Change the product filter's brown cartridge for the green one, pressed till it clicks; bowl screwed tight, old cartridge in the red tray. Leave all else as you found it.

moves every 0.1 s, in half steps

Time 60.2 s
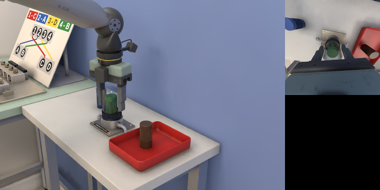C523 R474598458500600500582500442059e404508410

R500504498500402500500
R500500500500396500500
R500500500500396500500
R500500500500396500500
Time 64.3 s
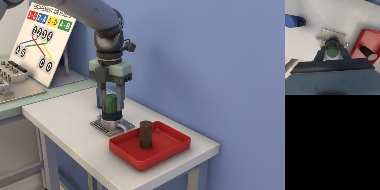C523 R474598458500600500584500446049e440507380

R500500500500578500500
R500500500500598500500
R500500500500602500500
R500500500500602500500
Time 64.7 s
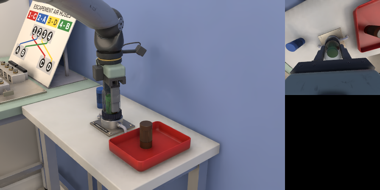C523 R474598458500600500532500405049e436506383

R500500500500602500500
R500500500500602500500
R500500500500602500500
R500500500500604500500
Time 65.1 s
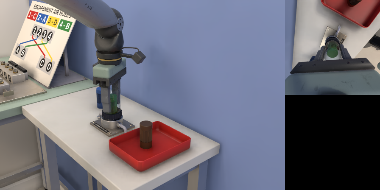C523 R474598458500600500464500407049e431504387

R500500500500604500500
R500500500500602500500
R500500500500602500500
R500500500500602500500
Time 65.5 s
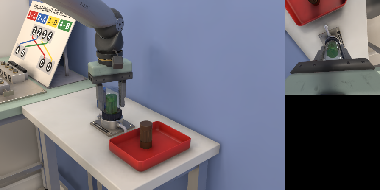C523 R474598458500600500405500470049e426503390

R500500500500602500500
R500500500500604500500
R500500500500604500500
R500500500500602500500
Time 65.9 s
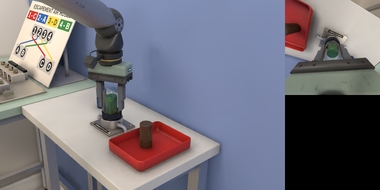C523 R474598458500600500412500547049e422503393

R500500500500602500500
R500500500500602500500
R500500500500602500500
R500500500500602500500
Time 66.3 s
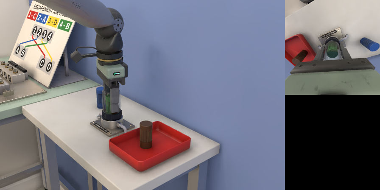C523 R474598458500600500472500596049e418503397

R500500500500602500500
R500500500500602500500
R500500498500604500500
R500500498500604500500
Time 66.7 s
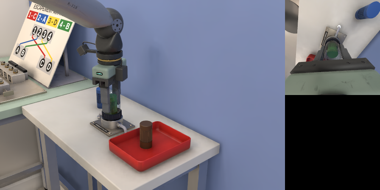C523 R474598458500600500548500587049e413504401

R500500498500602500500
R500500498500602500500
R500500498500602500500
R500500498500602500500e477512525
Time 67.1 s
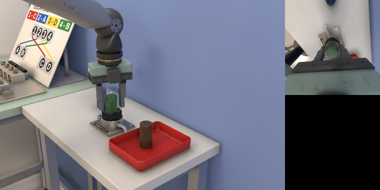C523 R474598458500600500596500527049e409505405

R500500498500602500500
R500500498500602500500
R500500498500600500500
R500500498500568500500
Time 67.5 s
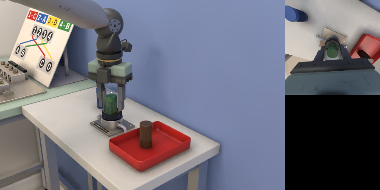C523 R474598458500600500587500451049e404508410

R500500498500526500500
hold
hold
R500500498500500500511
